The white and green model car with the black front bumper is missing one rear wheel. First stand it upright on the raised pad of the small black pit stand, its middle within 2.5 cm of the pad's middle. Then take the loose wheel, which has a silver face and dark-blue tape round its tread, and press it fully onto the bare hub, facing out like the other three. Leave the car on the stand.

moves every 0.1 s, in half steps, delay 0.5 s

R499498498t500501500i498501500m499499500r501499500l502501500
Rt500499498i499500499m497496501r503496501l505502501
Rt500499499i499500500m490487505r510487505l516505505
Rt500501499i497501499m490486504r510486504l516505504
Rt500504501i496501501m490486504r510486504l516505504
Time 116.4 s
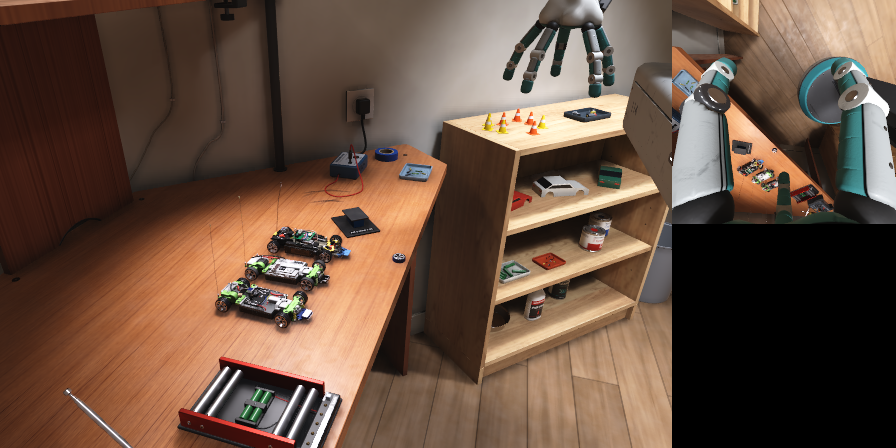C527 R600545482500600500468500405158t500410647i585472647m553572647r447572647l415472647e600417403

Ri496501500m490486502r510486502l516505502
Rt500505500i495502500m490486501r510486501l516505501
Rt500505500m491487500r510486500l515505500
Rt500507500i495502500m493490499r510486499l512504499
Rt500510501i494502500m494492499r510487499l509503499
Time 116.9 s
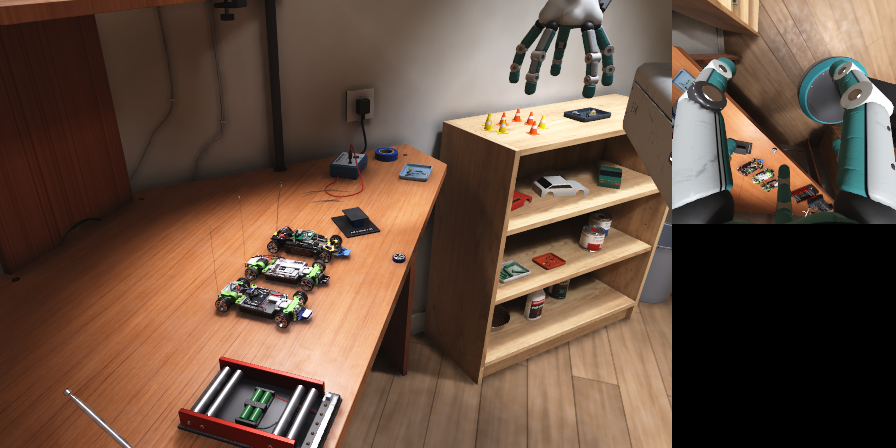C527 R600545482500600500468500405139t500412646i581473646m542559651r458559651l431478651e600417403

Rt500508500i494502500m495494498r510487498l507502498
Ri496501500m496495498r509487497l506502498
Rm497496498r509487496l505502498
Rm497496498r509487495l505502498
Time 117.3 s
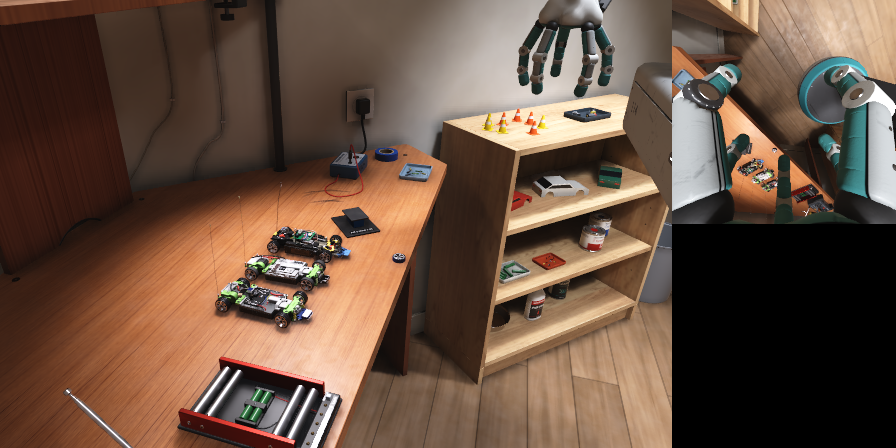C527 R600545482500600500468500405109t500419646i576475647m531543652r470542652l449483652e600417403

Rm497496497r509488494l505502497
Rm497496497r509488493l504501497
R501498497m499498499r508488493l503501499
Rr508489492l501500500
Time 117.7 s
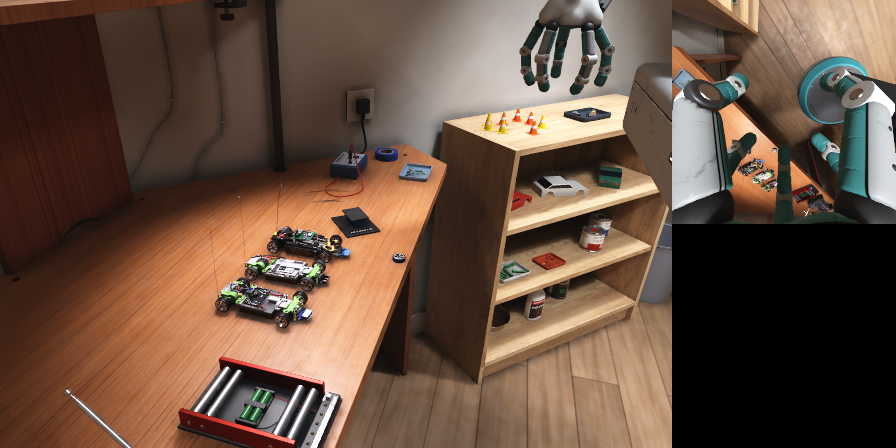C527 R600545482500600500468500405085t500427646i570477647m526536650r481526649l457486650e600417403

Rr508489491
Rr507490491
Rr507490490
R499498498500508500500t500499500r505493492
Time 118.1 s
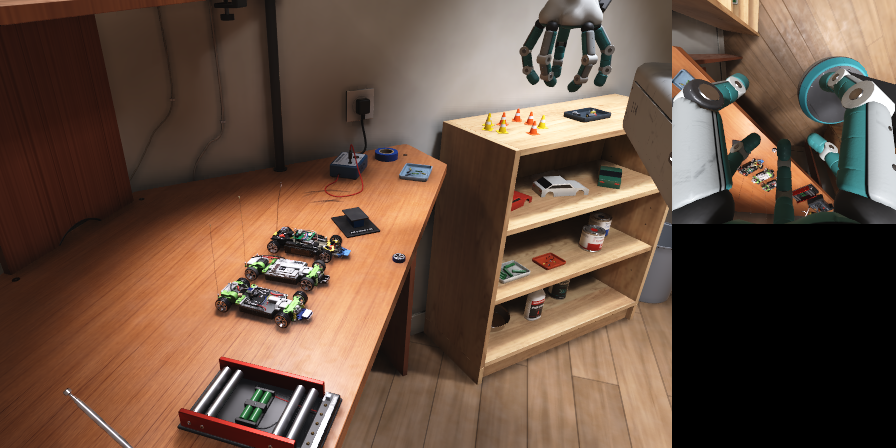C527 R600545482500600500468500405069t500427646i570477647m523532647r492512641l463488647e600417403

R499498498500538500500r505494492
R500500500500568500500r505494492
R500500500502588499500r504494491
R501500497502600499500r504494491
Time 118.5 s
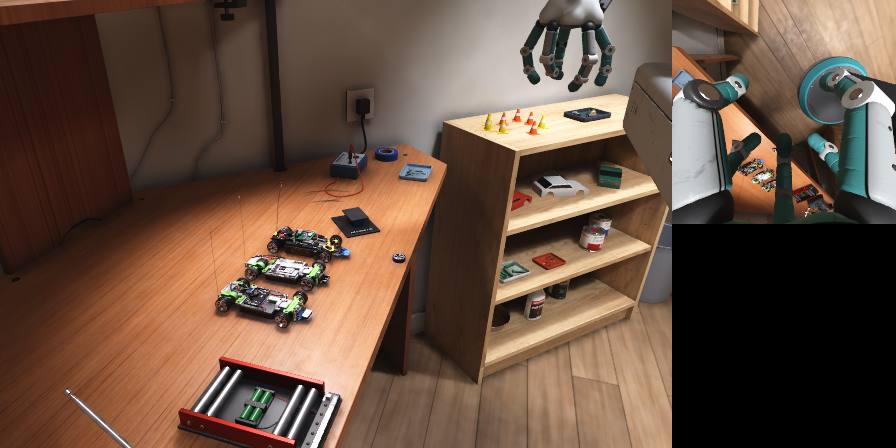C527 R600545482500600500468500405060t500427646i570477647m523532647r501499631l463488647e600417403

R501498497500604500500r504495491
R499498498500604500500r504495491
R499498498500602500500r503495491
R499498498500602500500r503496491
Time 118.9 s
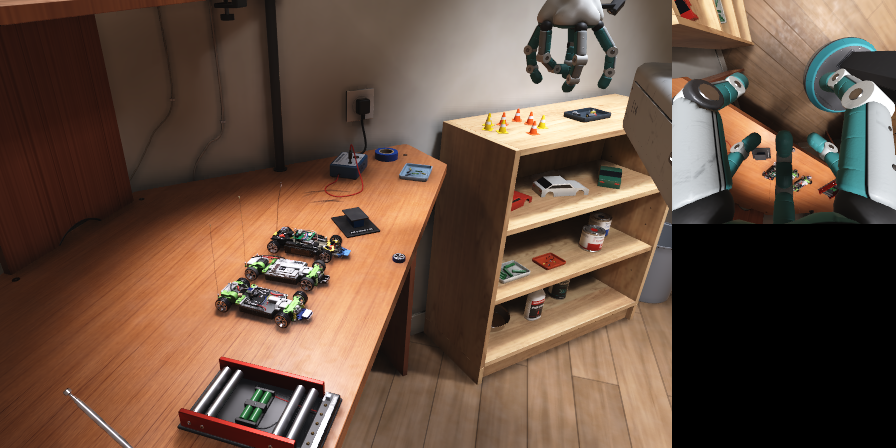C527 R600545482500600500430500428067t500426646i570477647m523532647r506491621l463488647e600417403

R502498499500600500500r502497491
R499500498500596500500r501498493
R486504494503574501500r501499494
R470510489506546499500r500500495
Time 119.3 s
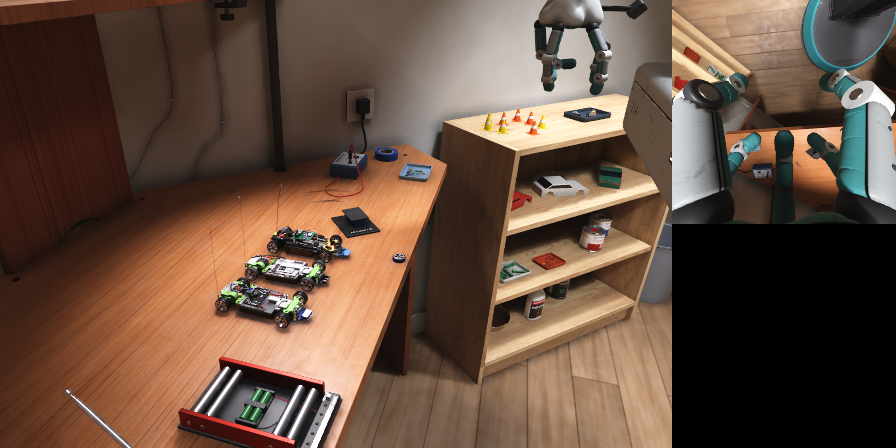C527 R600545482500600500400500498072t500426646i570477647m523532647r511485610l463488647e600417403

R458514483506534499500r500500496
R450516481506534499500r500500496
R448516482509536500500r500500496
R450516481510538502500r500501496
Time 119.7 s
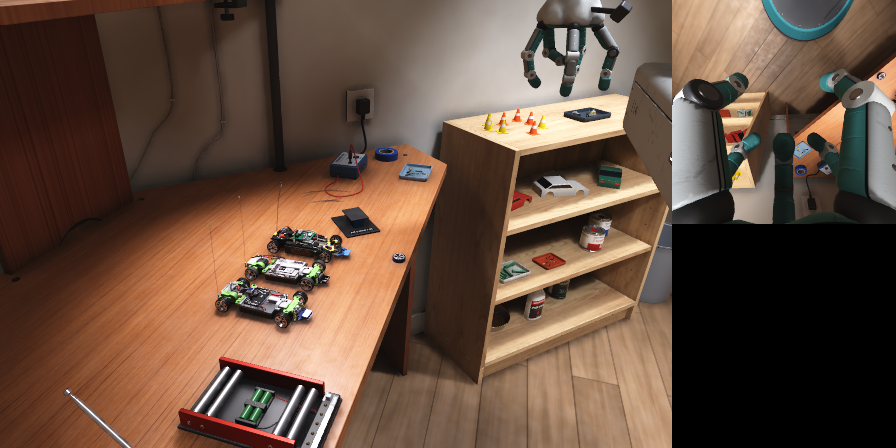C527 R599545482500600500421500561074t500426646i570477647m523532647r513482601l463488647e599417403

R450516481511538504500
R450516481510536506500r500500499
R450518481508536507500
R450518481508536507500
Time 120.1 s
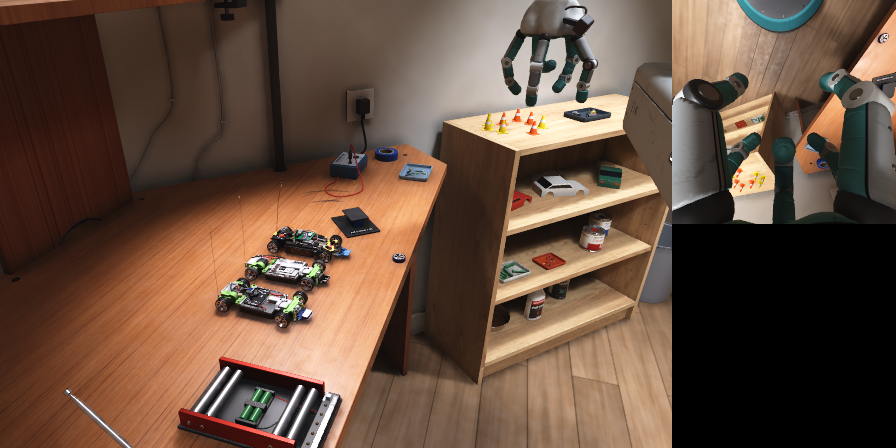C527 R589549478502600506439497579074t500426646i570477647m523532647r513483596l463488647e596416401

R448518482509536509500
R450516481508536512500
R450516481508536512500
R451516482506536512500
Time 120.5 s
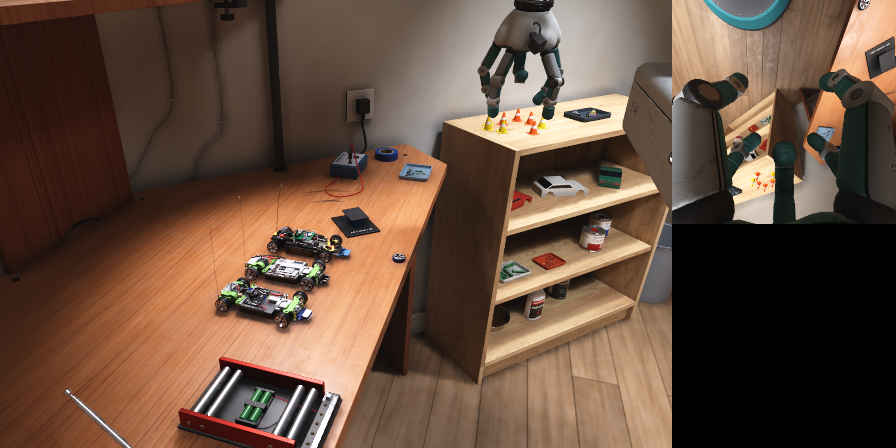C527 R578553475501599512464489593074t500426646i570477647m523532647r513483593l463488647e592416399

R451516482505536513500
R452516481505534515500
R447520480506534517500
R439522477505532520500
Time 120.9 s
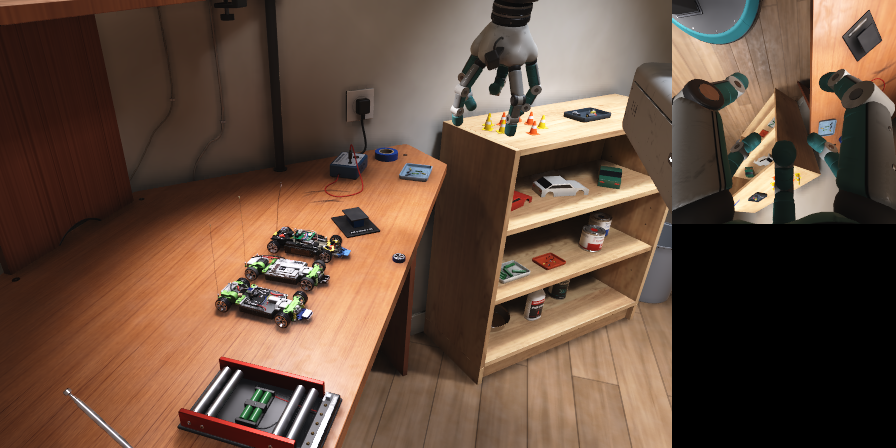C527 R565557471499598519495481598074t500426646i570477647m523532647r513483593l463488647e588416399

R426526473507518519500
R414532467509500518500
R405534463511486517500
R403534464510480515500
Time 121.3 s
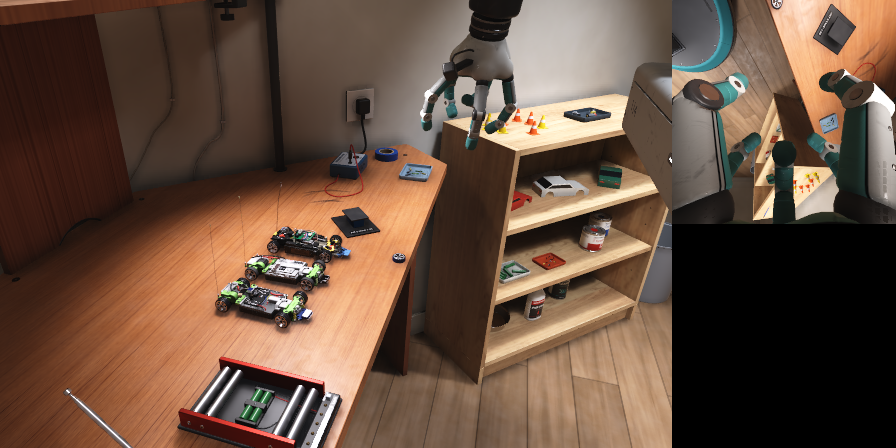C527 R553561467493597524522478595074t500426646i570477647m523532647r513483593l463488647e583417399

R401536465510478515500
R401536465511478517500
R408534464506490521500
R420532466499506525500
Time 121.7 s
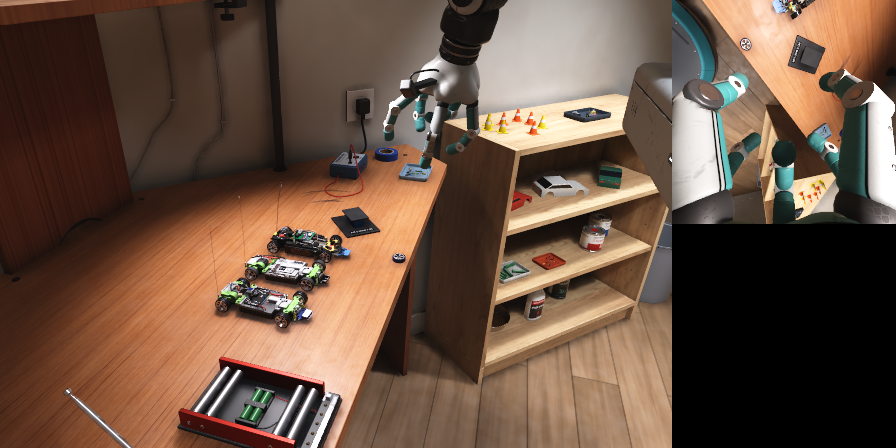C527 R537567462483594530526475593074t500426646i570477647m523532647r513483593l463488647e575420401

R438528471493518526500
R452522477489524526500
R461518481485526523500
R466518481482528522500
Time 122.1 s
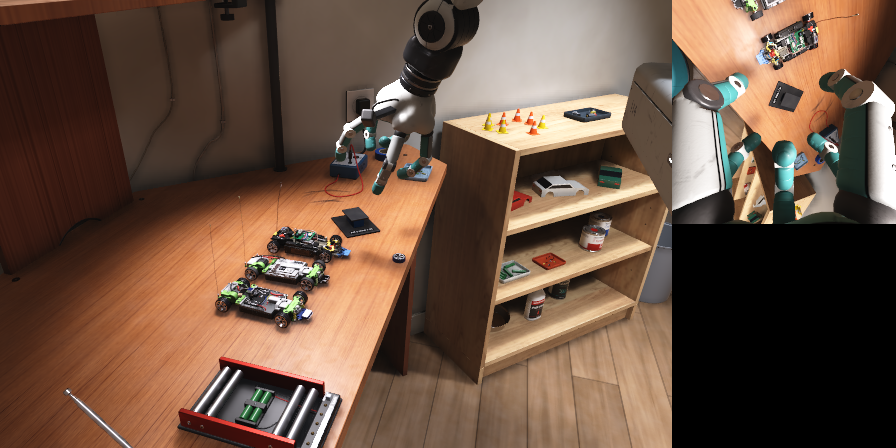C527 R515575455468589533518472594074t500426646i570477647m523532647r513483593l463488647e563426403

R468520481482528522500
R468520481482526522500
R469520480481526521500
R470522477481526521500
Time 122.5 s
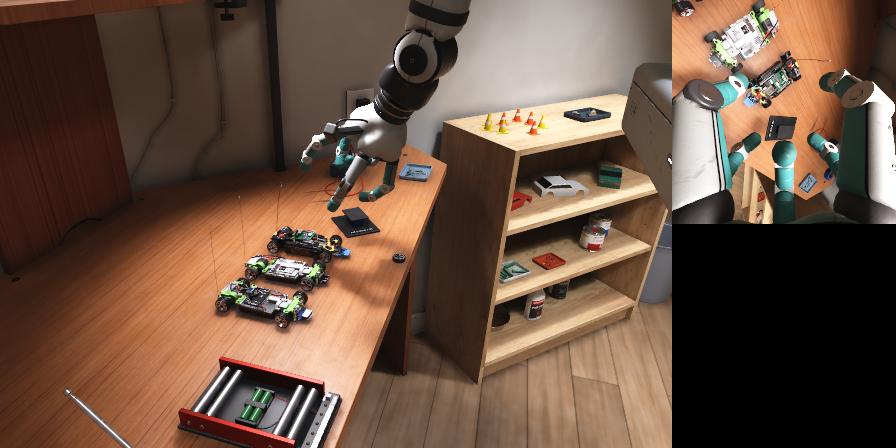C527 R503580450457584533537484591074t500426646i570477647m523532647r513483593l463488647e556432405

R470522477480524522500
R469522480480524522500
R472520480479524520500
R471520479477524521500
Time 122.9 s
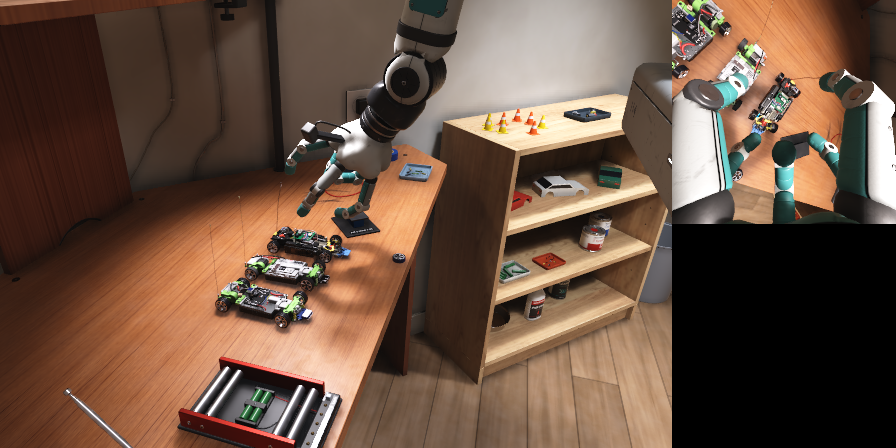C527 R495585445451581531556503583074t500426646i570477647m523532647r513483593l463488647e550437406

R470520477477522521500
R471522479476522519500
R474520480478522518500
R475518481478520518500
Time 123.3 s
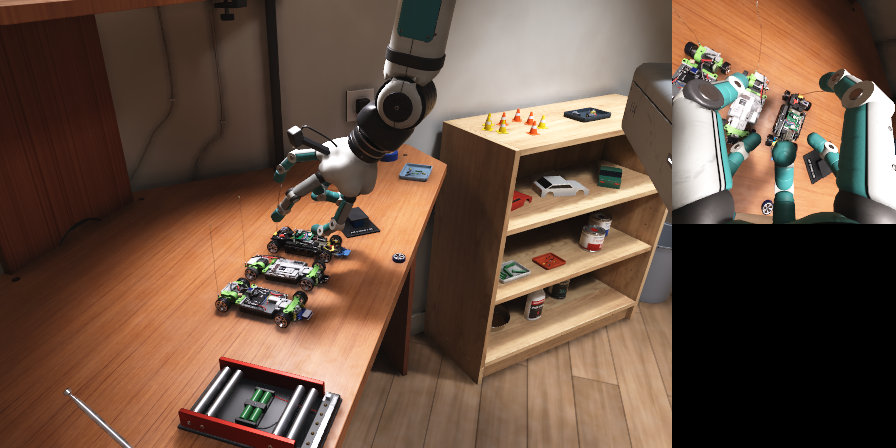C527 R488590441444578529569524569074t500426646i570477647m523532647r513483593l463488647e544443407

R478514484480516514500
R483512488484512513500
R489506492490508507500
R498502496
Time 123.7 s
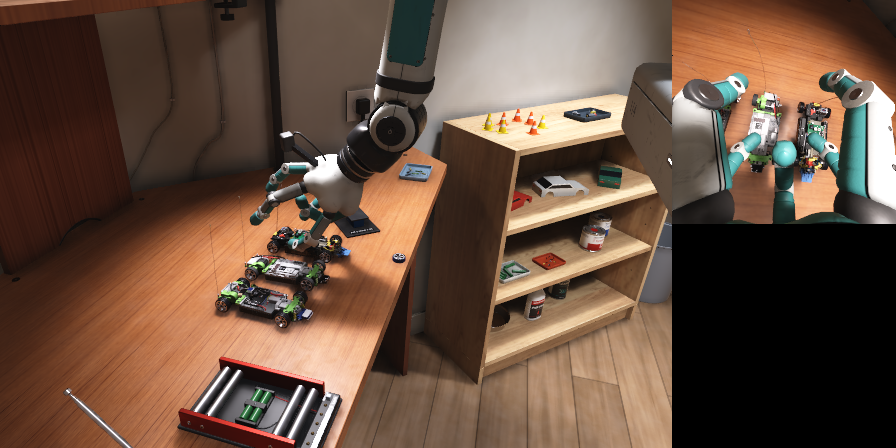C527 R481595436437574526574545550074t500426646i570477647m523532647r513483593l463488647e539449407

hold
hold
hold
hold
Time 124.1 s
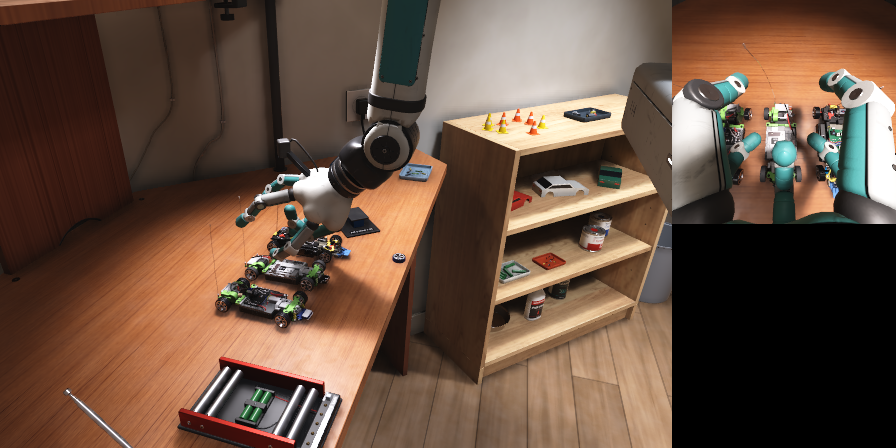C527 R477597434434571523574557537074t500426646i570477647m523532647r513483593l463488647e536453407

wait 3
R503498501
hold
hold
R508518494
R512540489501498502500
R509546491
R504542498
R500534500
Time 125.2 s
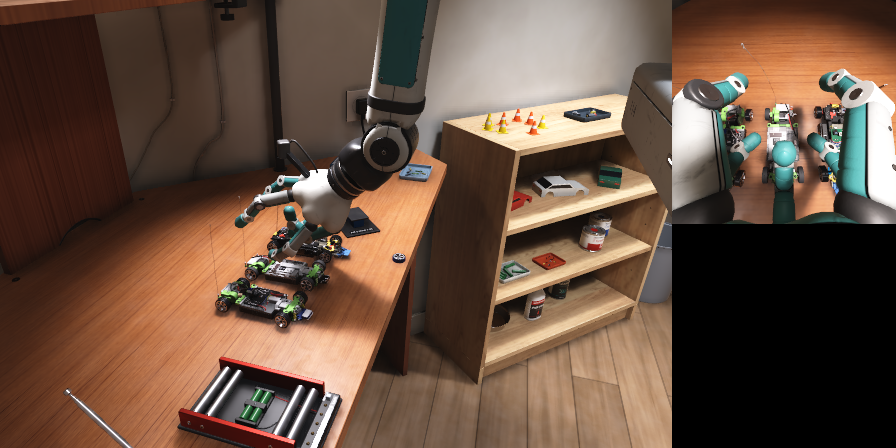C527 R477597434434571523574557537074t500426646i570477647m523532647r513483593l463488647e536453407

R500524500
R500512500
hold
hold
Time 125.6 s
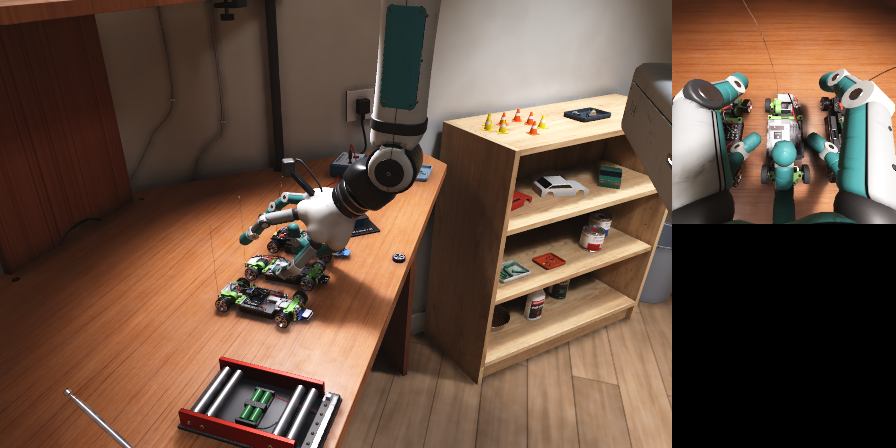C527 R479607432433571523573557537074t500426646i570477647m523532647r513483593l463488647e533462409

hold
hold
Rm497496501l505502501
hold
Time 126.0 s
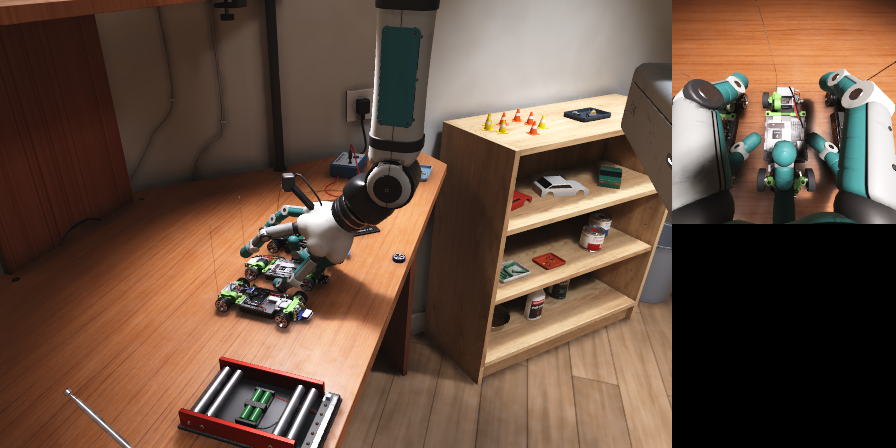C527 R478610432433570523573557537074t500426646i570477647m523532647r513483593l463488647e532465410

Rm497496501l505502501
Rm496495500l506502500
Rm496495500l507502499
Rm495495500l508502499
Rm495494499l508503498
hold
Rl506504498
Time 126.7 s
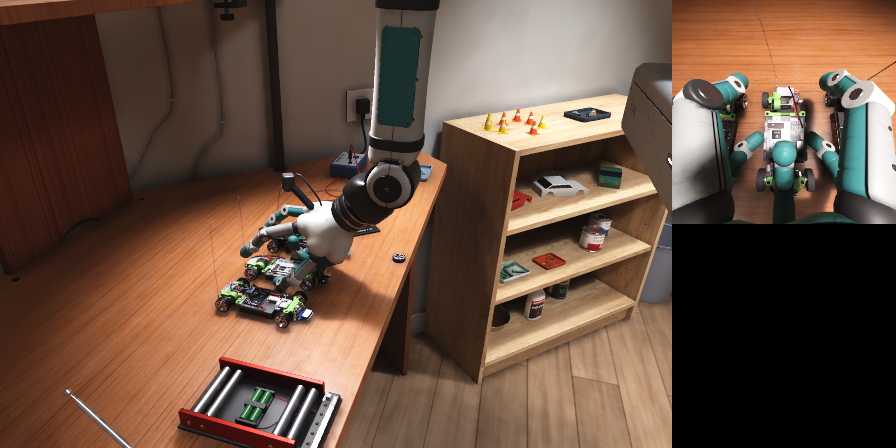C527 R478610432433570523573557537072t500426646i570477647m521529648r513483593l468490648e532465410

hold
hold
R507470496
R513442495
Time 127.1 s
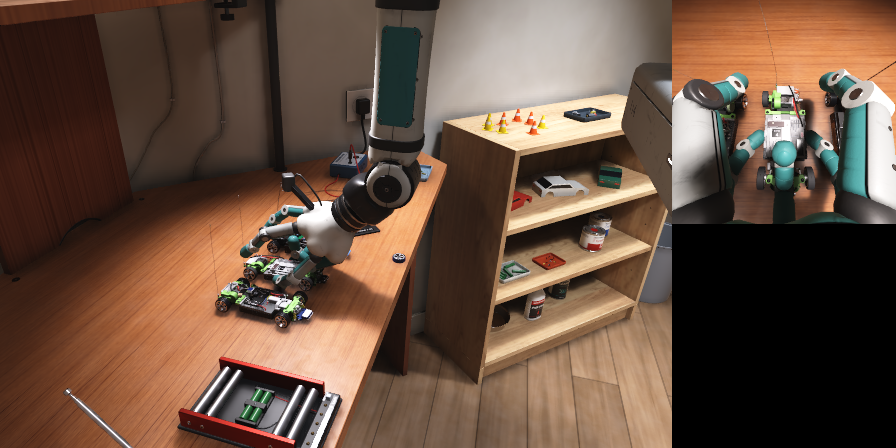C527 R478610432433570523573557537071t500426646i570477647m521528650r513483593l470489649e532465410

R521434494
R527446491
R517468494
R506488499
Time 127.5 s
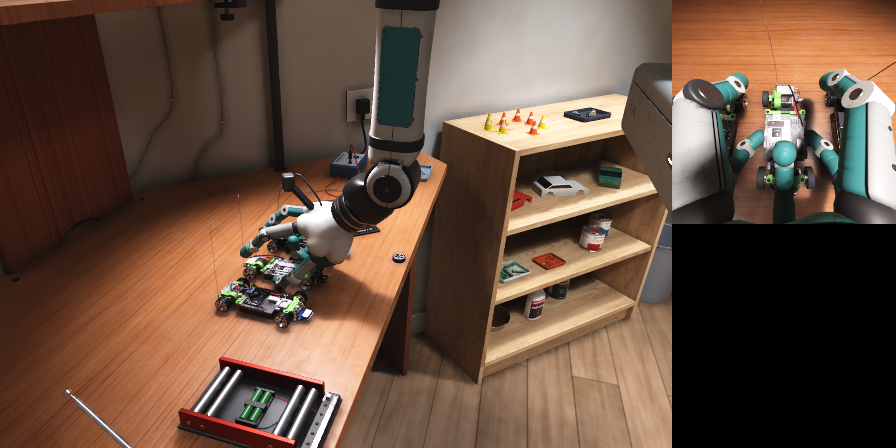C527 R479608432433571523573557537072t500426646i570477647m522528650r513483593l470490649e532463410

hold
hold
R525486514500512500500
R551478530500524500500
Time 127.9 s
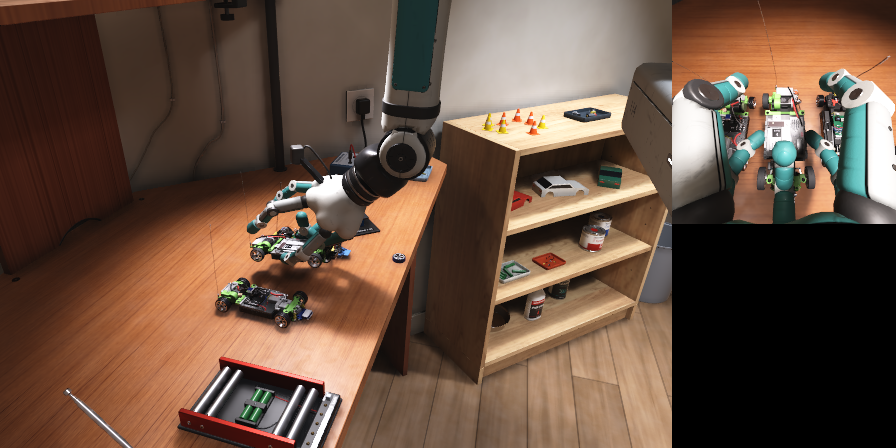C527 R483597430433570523573557537072t500426646i570477647m522528650r513483593l470490649e537452407

R564474542501530502500
R563478549501534502500
R551484552503536501500
R541492553503536501500
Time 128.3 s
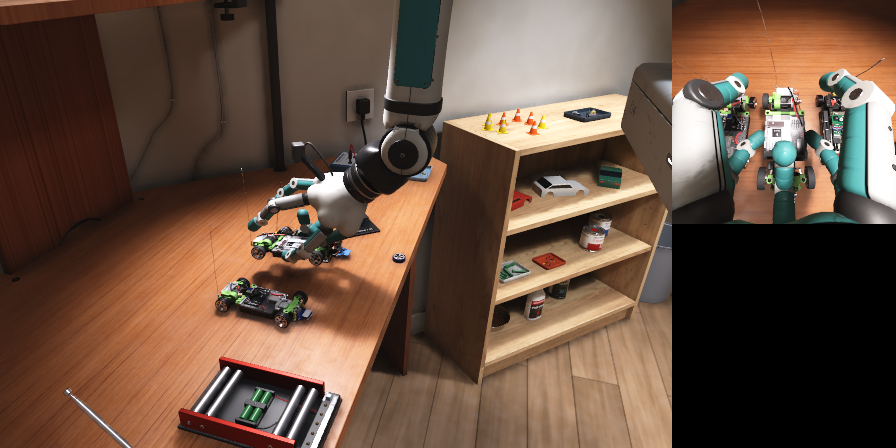C527 R485597432434571525574557535072t500426646i570477647m522528650r513483593l470490649e538451408

R534496554503536501500
R533496555503536501500
R529498557503536501500
R525502562502536499500
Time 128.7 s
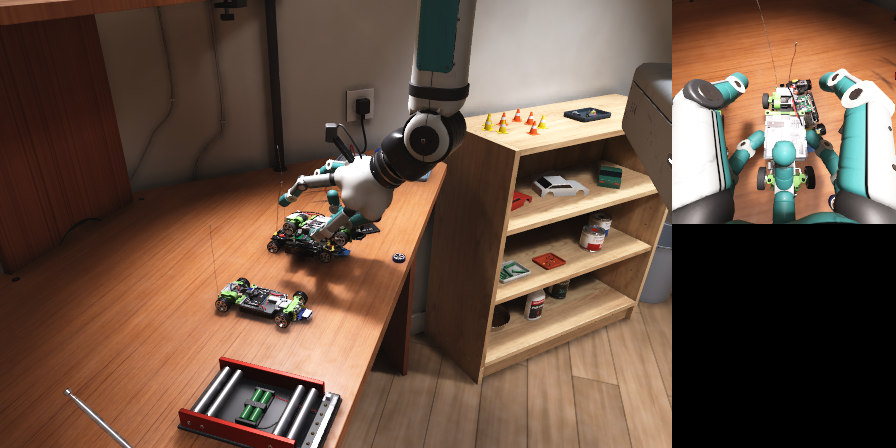C527 R498592442441570541580558516072t500426646i570477647m522528650r513483593l470490649e543447410

R519508569502536499500
R516514575503536501500
R512518572503532501500
R509520563503526501500
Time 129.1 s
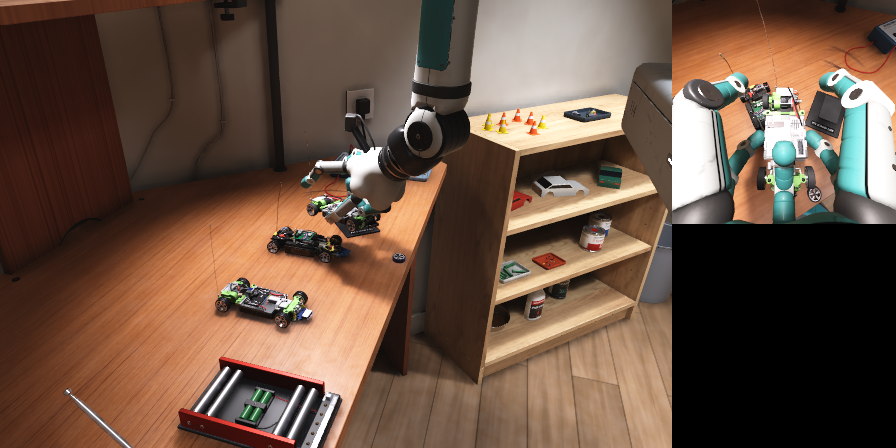C527 R505592455454569556581558496072t500426646i570477647m522528650r513483593l470490649e544448411

R507528546500520500500
R506534529500512500500
R504530512
R501522502
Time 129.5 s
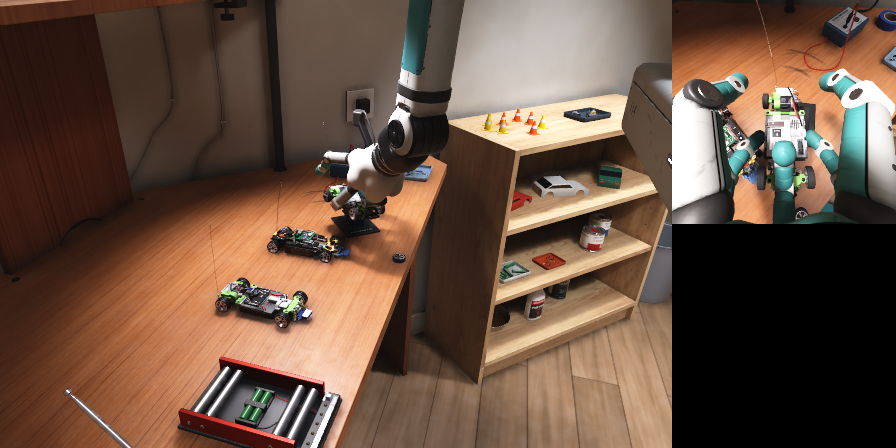C527 R509595471470568567577559476072t500426646i570477647m522528650r513483593l469490649e543453415

R501510497
R501502497
R502498499500502500500
R502498499
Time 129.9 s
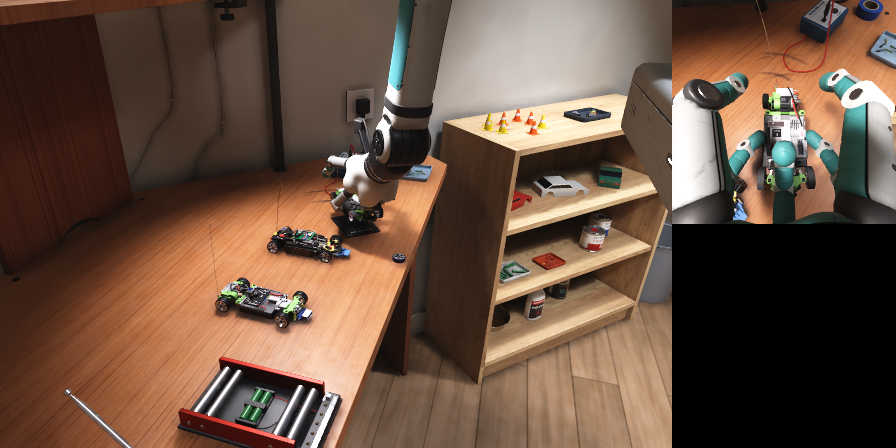C527 R510602478476568569574559468072t500426646i570477647m522528650r513483593l469490649e541460419

hold
Rm502502500l493498500
Rm503504500l494498500
Rm504505500
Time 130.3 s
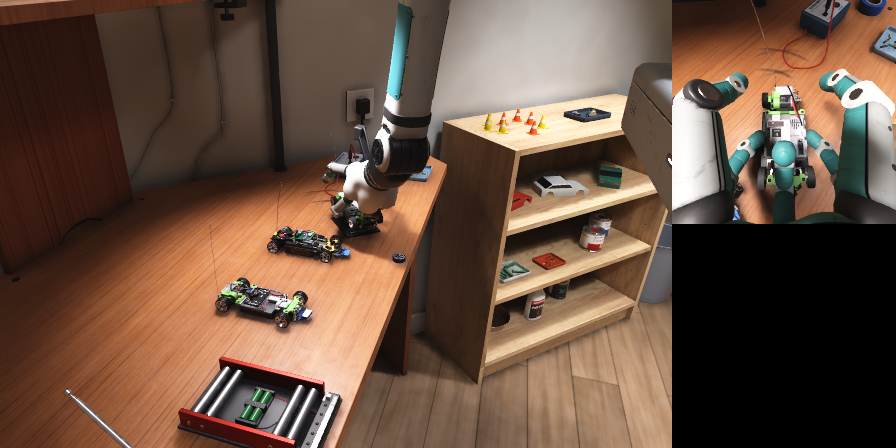C527 R510604478477568570574559468071t500426646i570477647m522528650r513483593l469490649e541462419

R502500499m502503499l495498499
Rm500502499l497499499
Rm500502498l498499498
Rm499501498
